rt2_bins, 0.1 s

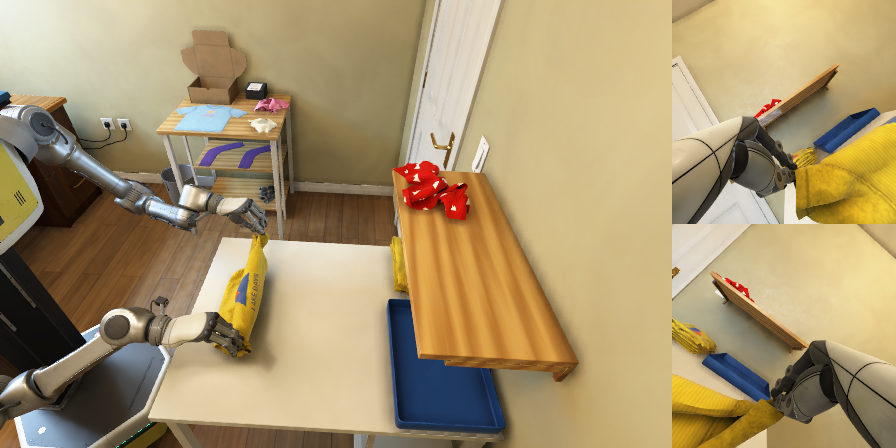R 726 -204 954, 70 0 -71, 71 1 70, 0, tips 17 43 134, 26 54 136, 5 53 136, -11 51 131. L 700 194 938, 68 -12 -72, -71 13 -69, 0, tips 18 -47 133, 27 -57 136, 5 -42 131, -11 -51 131. Base. Camera 946 -632 1697, -1 76 -65, 100 4 4

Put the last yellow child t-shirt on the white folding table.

0 137 128 121 128 126 128 255 128 128 128 128 128 128 128 128 128 128 128 128 136 128 121 127 127 128 255 128 128 128 128 128 128 128 128 128 128 128 128 128 128 128
